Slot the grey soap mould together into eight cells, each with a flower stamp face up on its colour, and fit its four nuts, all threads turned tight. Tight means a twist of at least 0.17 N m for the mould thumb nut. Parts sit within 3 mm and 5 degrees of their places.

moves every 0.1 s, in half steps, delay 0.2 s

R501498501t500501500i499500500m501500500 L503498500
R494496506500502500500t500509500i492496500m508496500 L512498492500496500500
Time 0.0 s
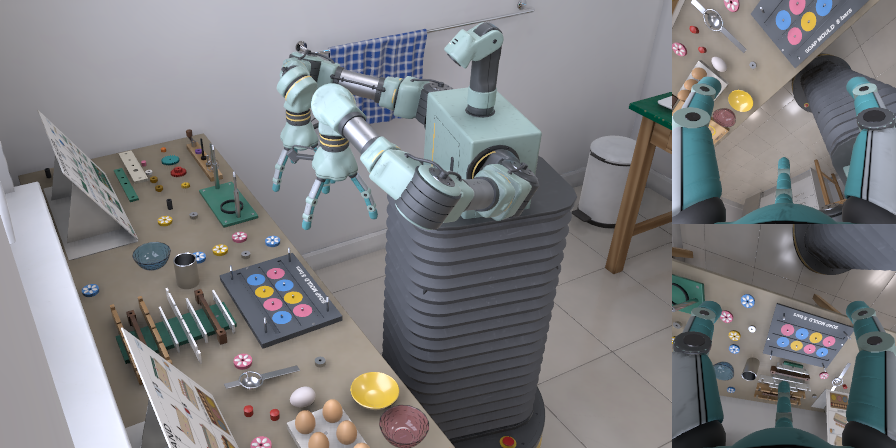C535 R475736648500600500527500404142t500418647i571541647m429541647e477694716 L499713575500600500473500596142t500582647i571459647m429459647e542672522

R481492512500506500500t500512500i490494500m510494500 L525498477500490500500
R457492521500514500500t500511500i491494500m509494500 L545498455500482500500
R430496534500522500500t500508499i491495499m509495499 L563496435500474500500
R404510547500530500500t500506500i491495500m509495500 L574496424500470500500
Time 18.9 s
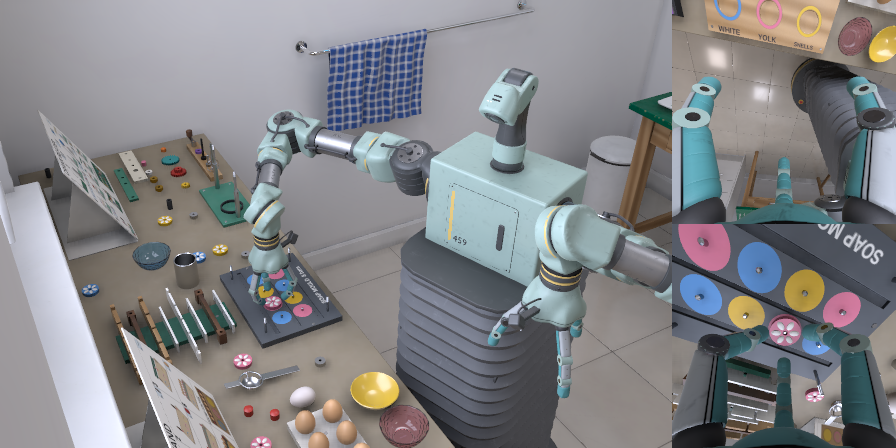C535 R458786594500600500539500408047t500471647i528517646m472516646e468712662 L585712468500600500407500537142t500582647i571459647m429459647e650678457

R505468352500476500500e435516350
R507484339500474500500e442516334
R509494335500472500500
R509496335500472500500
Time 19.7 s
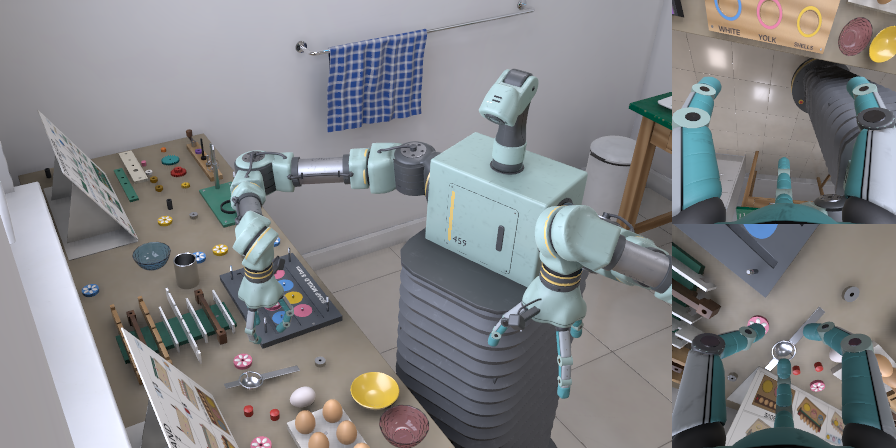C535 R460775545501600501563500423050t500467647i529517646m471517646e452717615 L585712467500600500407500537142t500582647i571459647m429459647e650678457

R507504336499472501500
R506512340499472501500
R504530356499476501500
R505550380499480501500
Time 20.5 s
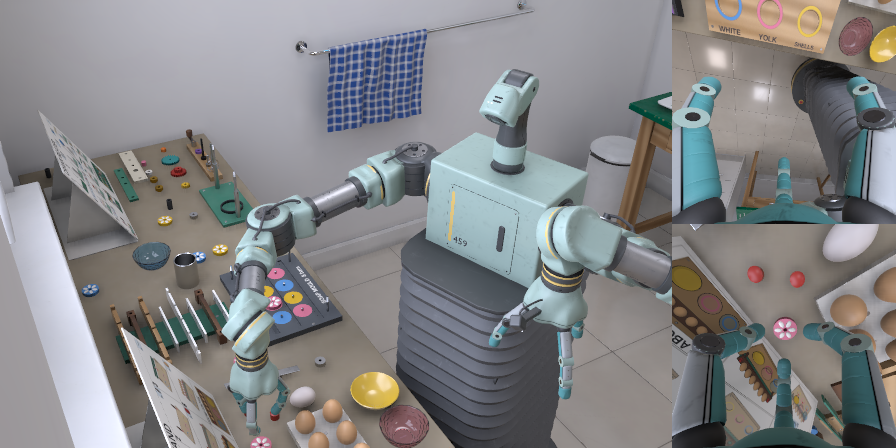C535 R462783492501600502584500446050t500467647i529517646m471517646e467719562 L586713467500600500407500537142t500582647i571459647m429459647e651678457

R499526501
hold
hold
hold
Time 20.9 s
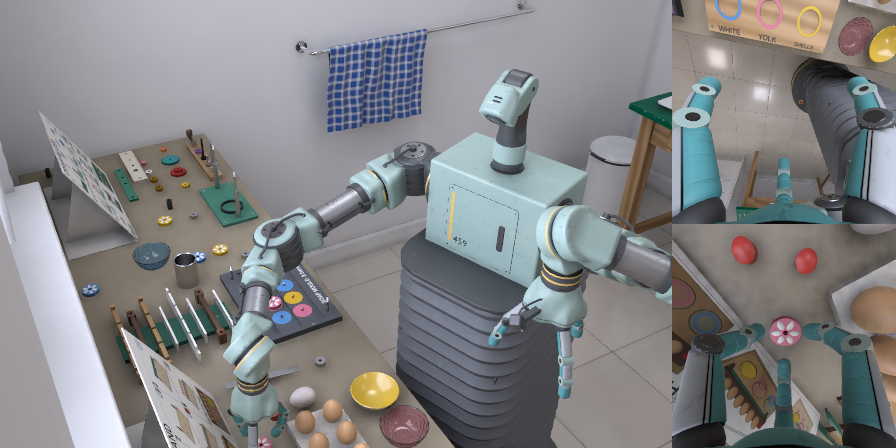C535 R462793489500600500585500447050t500467647i529517646m471517646e470725559 L586712467500600500407500537142t500582647i571459647m429459647e651678457

hold
hold
hold
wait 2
R500498506
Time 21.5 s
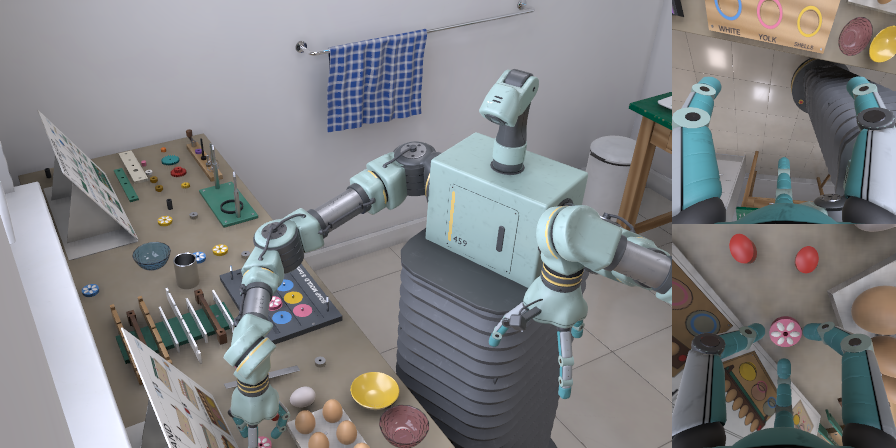C535 R462793489500600500585500447050t500467647i529517646m471517646e470726559 L586713467500600500407500537142t500582647i571459647m429459647e651678457

hold
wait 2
R501500507
R503504509
R503512509
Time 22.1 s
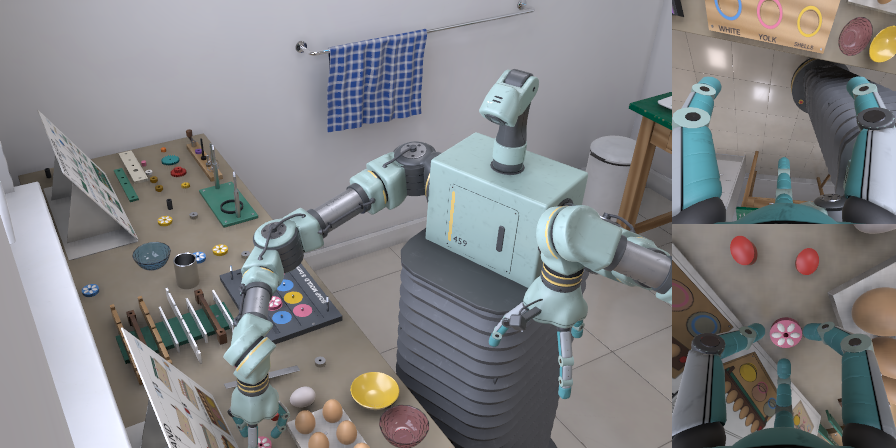C535 R461794489500600500585500447050t500467647i529517646m471517646e470726559 L586713467500600500407500537142t500582647i571459647m429459647e651678457

R503516506
R501518504
R501514504
R500508503
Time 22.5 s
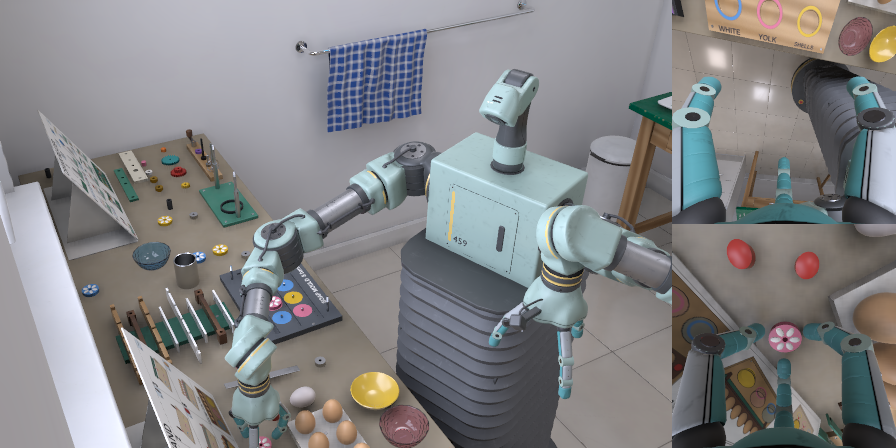C535 R462796490500600500585500447050t500467647i529517646m471517646e470727560 L586713467500600500407500537142t500582647i571459647m429459647e651678457

hold
hold
hold
hold
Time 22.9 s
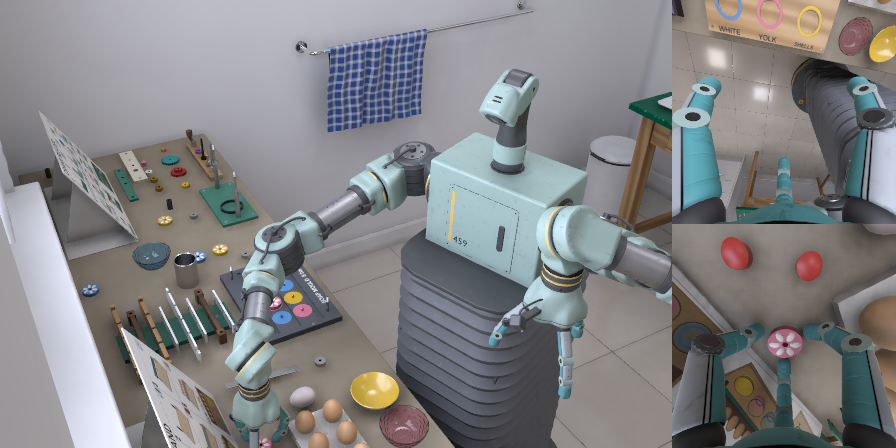C535 R462798490500600500585500447051t500467647i529517646m471517646e470728560 L586713467500600500407500537142t500582647i571459647m429459647e651678457

Rt500504500i497498500m503498500
R500498503500500500500t500505500i496498500
Rm504498500
Rt500505500i496498500m504498500
Rt500505500i496498500m504498500
Rt500505500i496498500m504498500
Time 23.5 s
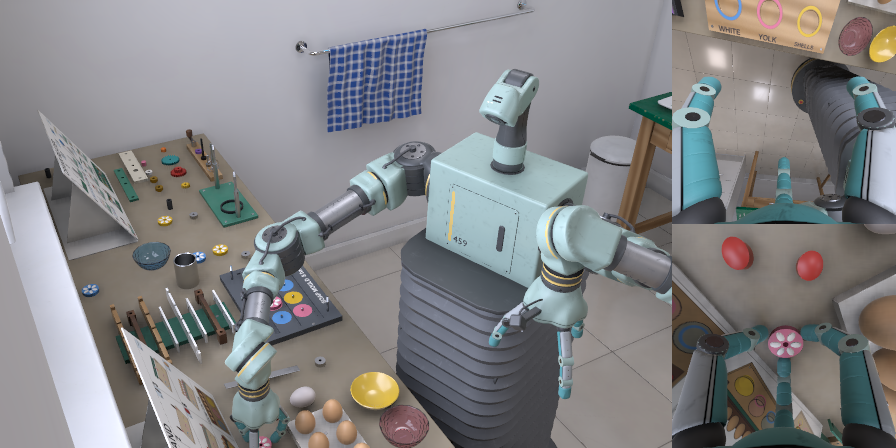C535 R462798490500600500585500447043t500471647i526515646m475515646e470728559 L586713467500600500407500537142t500582647i571459647m429459647e651678457

Rt500501500i500499500m500499500
R501500504t500503498i495497498m504497498
Rt500506497i491495496m509495496
Rt500509496i488493495m512494495
Ri489494496
R500498503m511495496
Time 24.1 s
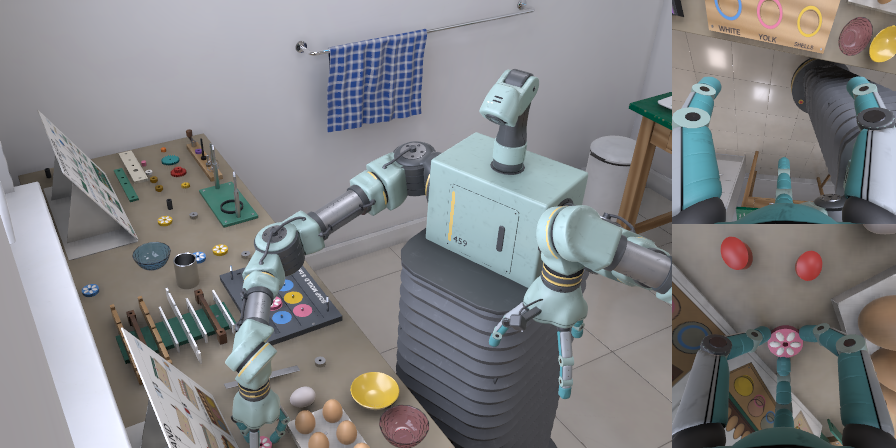C535 R462798490500600500585500447038t500475646i524514646m476513646e470728560 L586713467500600500407500537142t500582647i571459647m429459647e651678457

Rt500507498
hold
hold
R500496503
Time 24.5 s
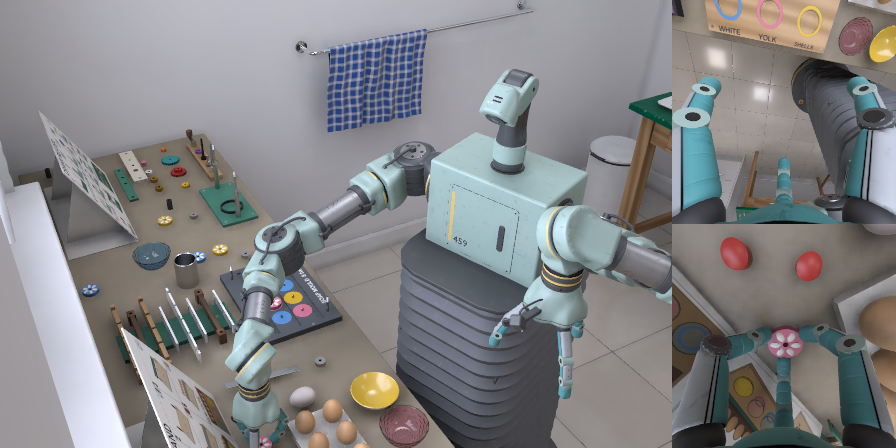C535 R462798490500600500585500447037t500475646i524514646m477513646e470728560 L586713467500600500407500537142t500582647i571459647m429459647e651678457

R500490503
R500470503
R501446504
R501424513
R499414528
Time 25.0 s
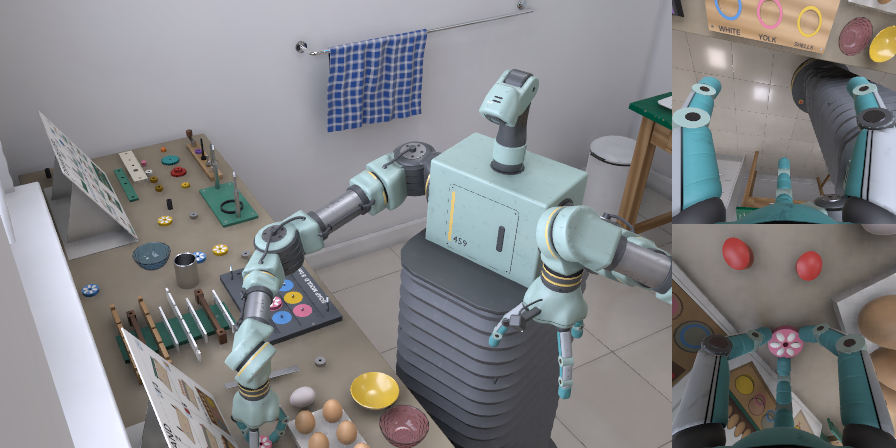C535 R462796490500600500585500447037t500475646i524514646m477513646e470727560 L586713467500600500407500537142t500582647i571459647m429459647e651678457

R498420559
R498436590
R495460623
R495478643
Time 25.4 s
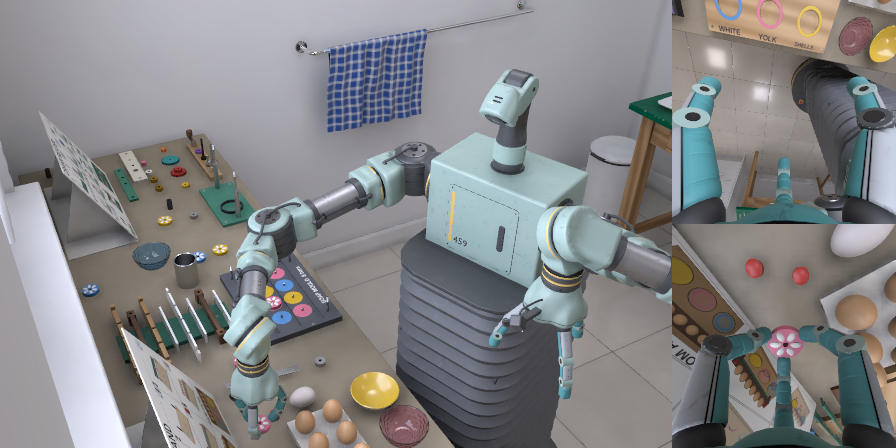C535 R462783494500600500585500447037t500475646i524514646m477513646e465719565 L586713467500600500407500537142t500582647i571459647m429459647e651678457

R496490656
R497496660
R494498660
R494498660
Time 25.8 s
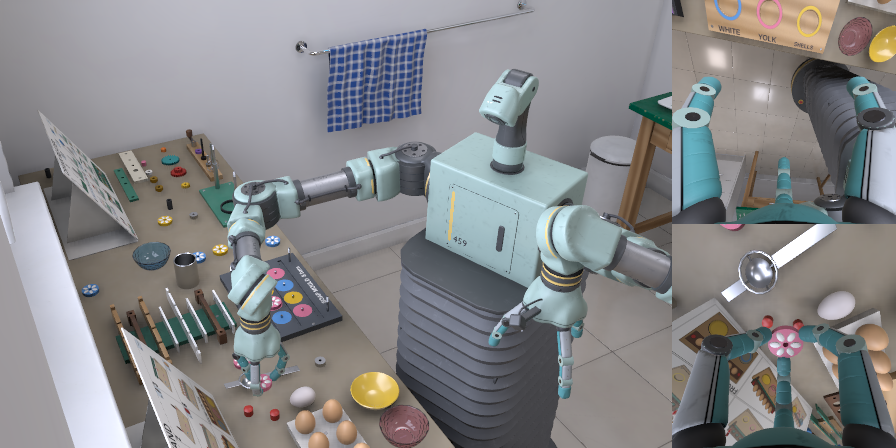C535 R461778517500600500585500447037t500475646i524514646m477513646e455717588 L586712467500600500407500537142t500582647i571459647m429459647e651678457

R496498658
R496498658
R496498658
R496498658
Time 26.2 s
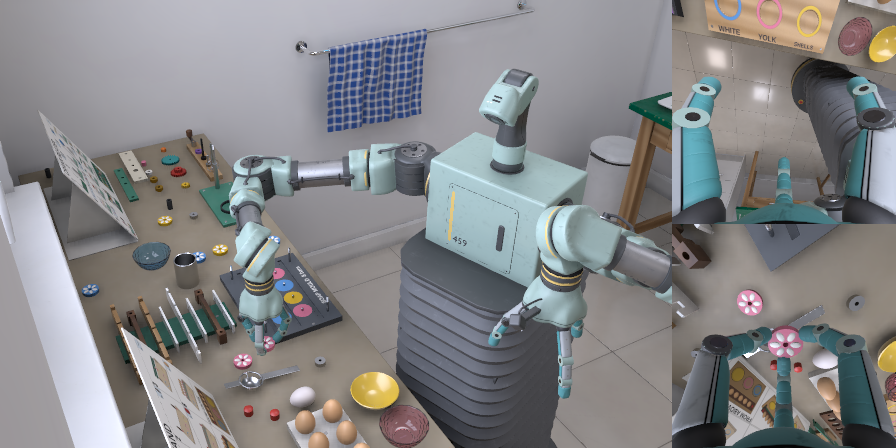C535 R460778545500600499585500447037t500475646i524514646m477513646e452716616 L586712467500600500407500537142t500582647i571459647m429459647e651678457

R497498657
R497498657i489495496m511496496
R496498658
R496498658
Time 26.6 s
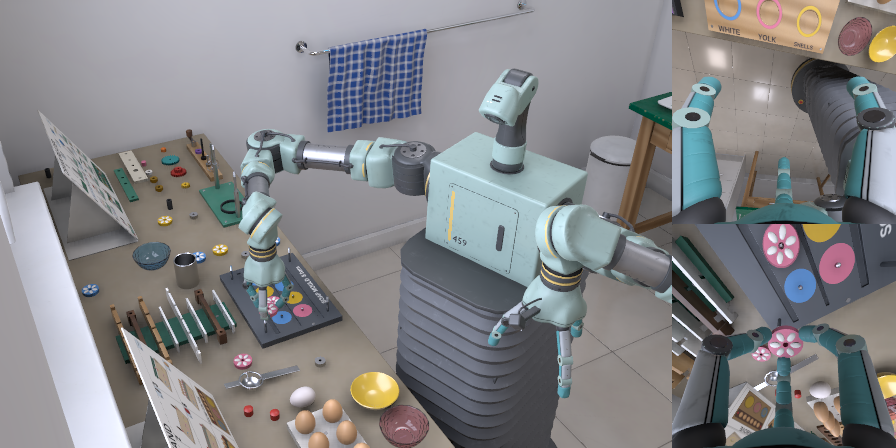C535 R459778573500600499585500447037t500475646i524514646m477513646e458714644 L585712468500600500407500537142t500582647i571459647m429459647e650678457

R496498656
R497500648
R498506634
R498518615e575480564
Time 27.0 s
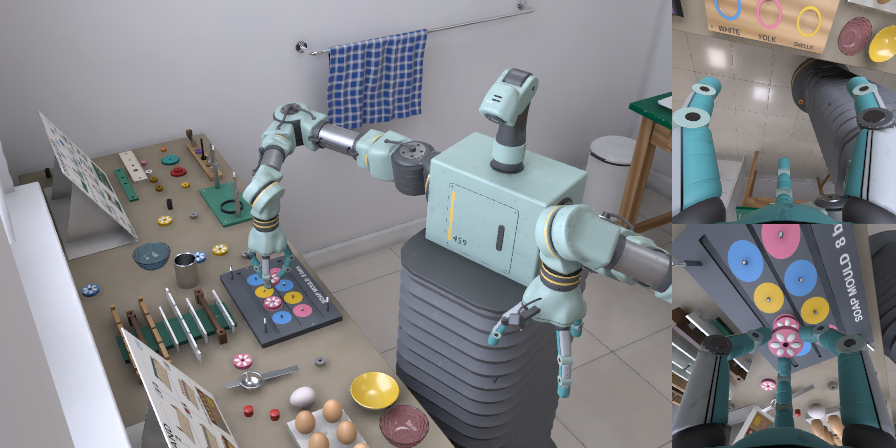C535 R458778601500600500585500447037t500476646i524514646m477514646e474709670 L585712468500600500407500537142t500582647i571459647m429459647e650678457

R498536582e548492539
R500550552
R499548525501500501500
R501538510
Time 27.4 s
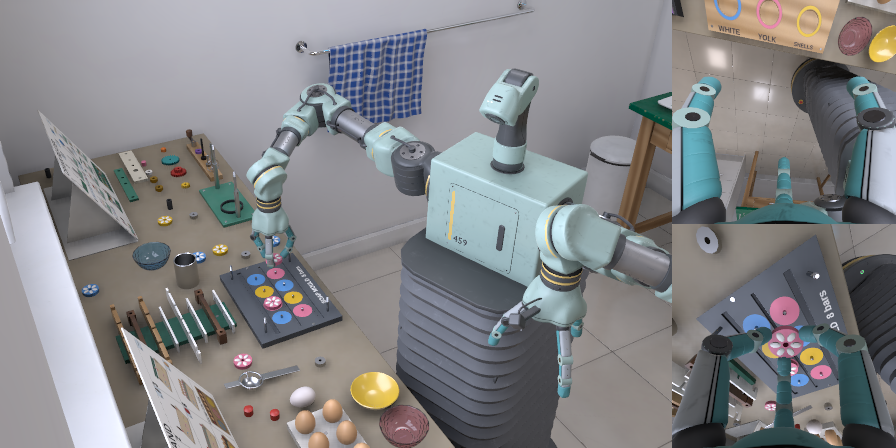C535 R458781623500600500585499447037t500476646i524514646m477514646e488704684 L586712468500600500407500537142t500582647i571459647m429459647e650678457

R503520503
hold
hold
hold
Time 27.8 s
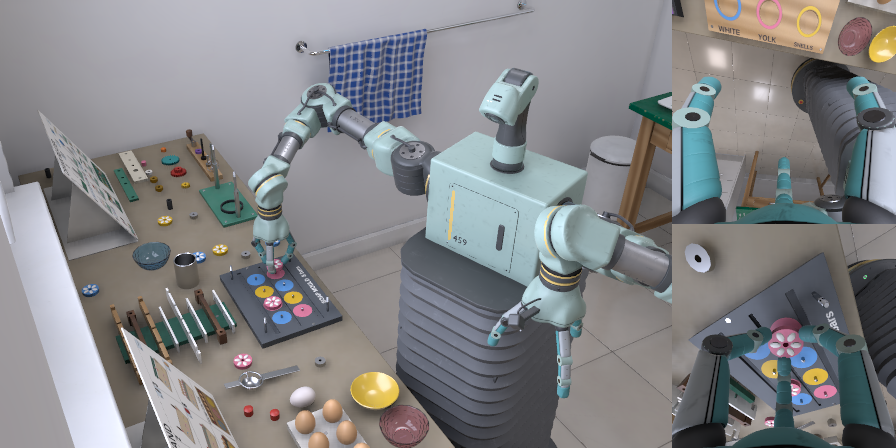C535 R457789626500600500585500447037t500476646i524514646m477514646e489705684 L585712468500600500407500537142t500582647i571459647m429459647e650678457

hold
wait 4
R503498497
hold
hold
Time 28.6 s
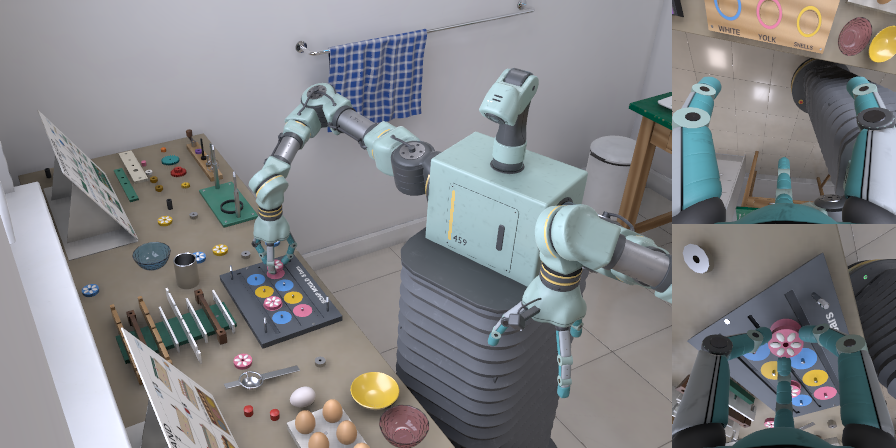C535 R457789626500600500585500447037t500476646i524514646m477514646e489704684 L585712468500600500407500537142t500582647i571459647m429459647e650678457

hold
hold
R501500499
R503502497
R503506497i488496496m512496496
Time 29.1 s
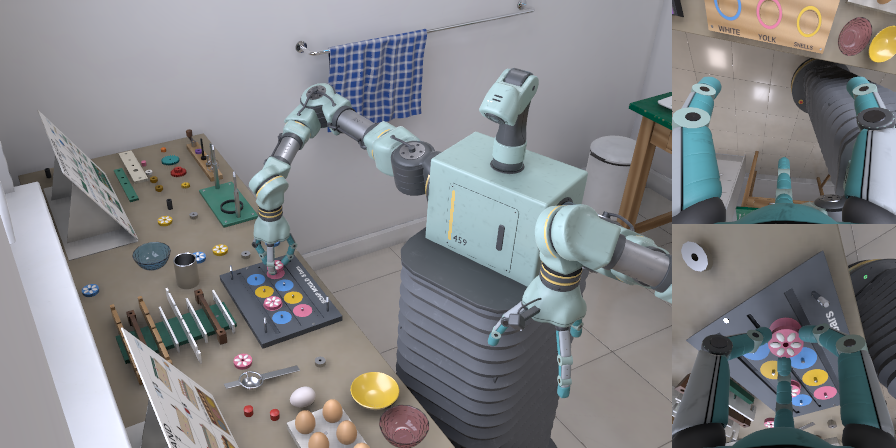C535 R458789626500600500585500447037t500476646i524514646m477514646e488705684 L585712468500600500407500537142t500582647i571459647m429459647e650678457

R501510499
R501510501
R501510501
R503510500
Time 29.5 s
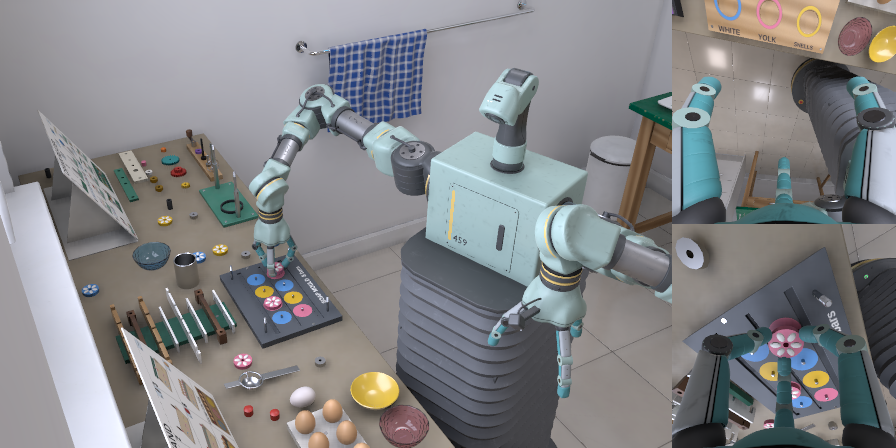C535 R458791625500600500585500447037t500476646i524515646m477514646e488705683 L585712468500600500407500537142t500582647i571459647m429459647e650678457

R503510500
R503496500
hold
hold
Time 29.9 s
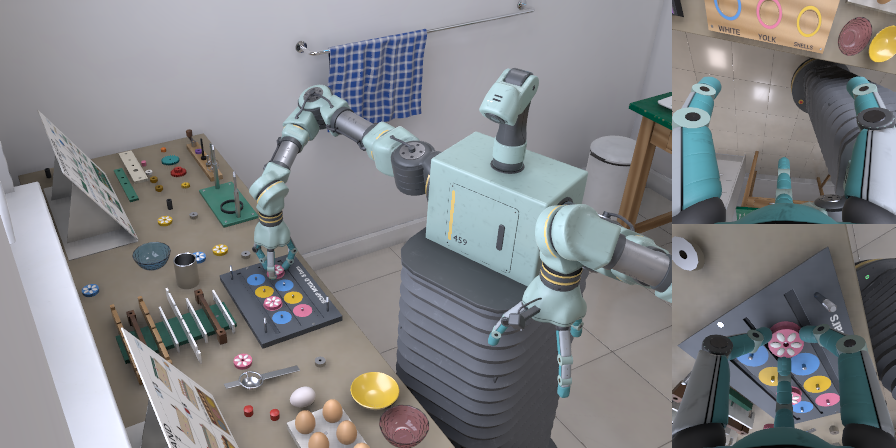C535 R458793626500600500585500447037t500476646i524515646m477514646e487705683 L585712468500600500407500537142t500582647i571459647m429459647e650678457

hold
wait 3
R501500499
R501504499
R501508499
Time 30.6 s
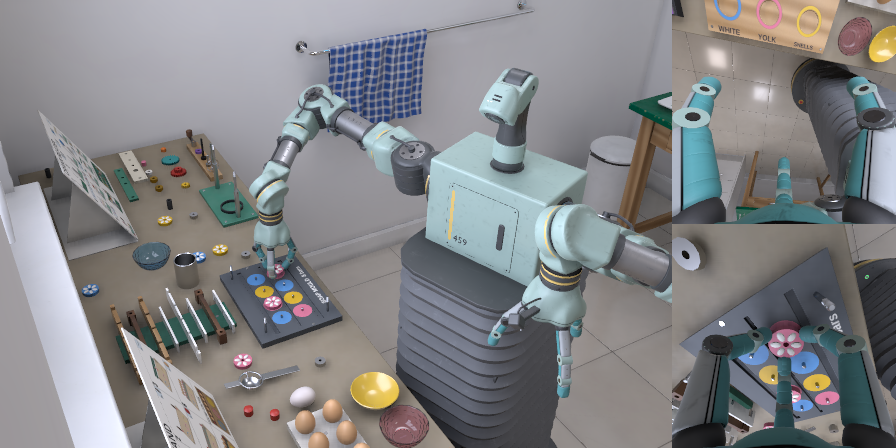C535 R458792625500600500585500447037t500476646i524515646m477514646e487705683 L585712468500600500407500537142t500582647i571459647m429459647e650678457

R503508500
R503506500
hold
hold
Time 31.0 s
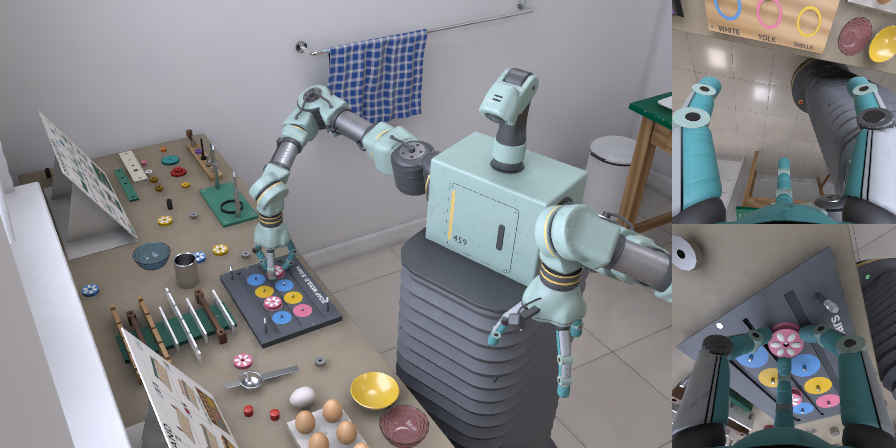C535 R458794625500600500585500447037t500476646i524515646m477514646e487705682 L585712468500600500407500537142t500582647i571459647m429459647e650678457

R503498500
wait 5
R501496499t500504499i493497498m507498498
Rt500501500i499499500m501500500
Rt500499500i501501500m499501500
R503490500t500498500i502502500m498501500
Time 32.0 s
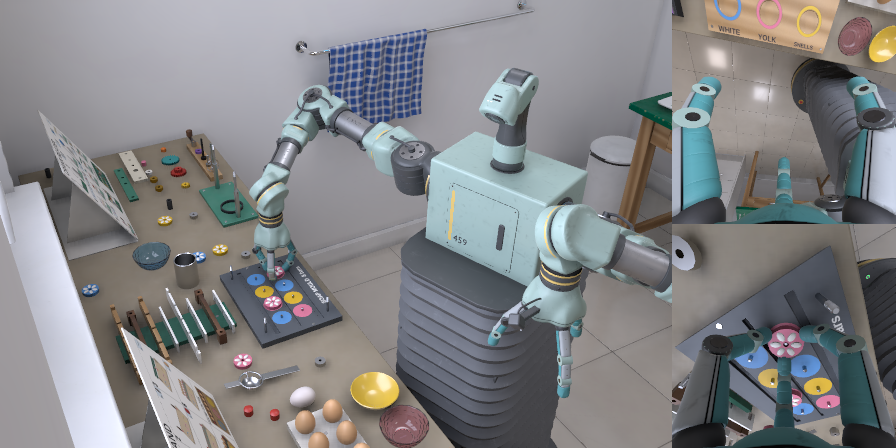C535 R458794625500600500585500447037t500476646i524515646m477514646e487705682 L585712468500600500407500537142t500582647i571459647m429459647e650678457

R501472501t500496500i502502500m497502500
R497452506t500492500i505503500m494503500
R477440519t500491500i505503500m494503500
R458440537t500493500i504502500m495502500
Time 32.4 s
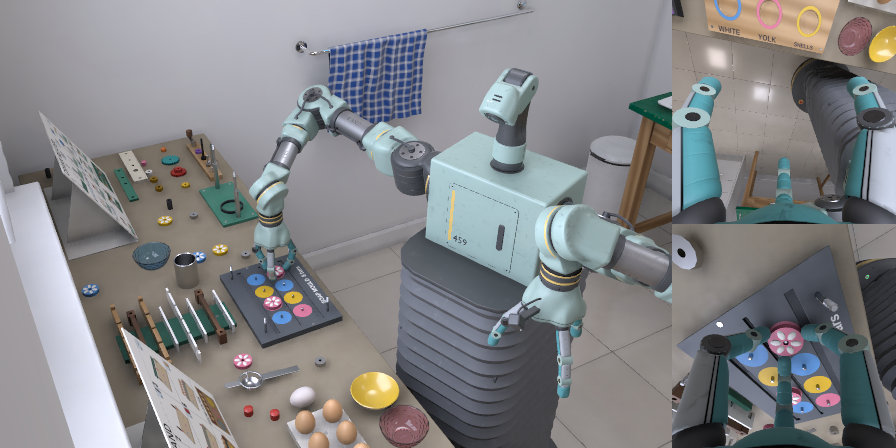C535 R458792625500600500585500447042t500473646i527516647m475515646e487705683 L585712468500600500407500537142t500582647i571459647m429459647e650678457

R449454562t500496500m497501500
R452470586
R477486613e554486534
R502494630
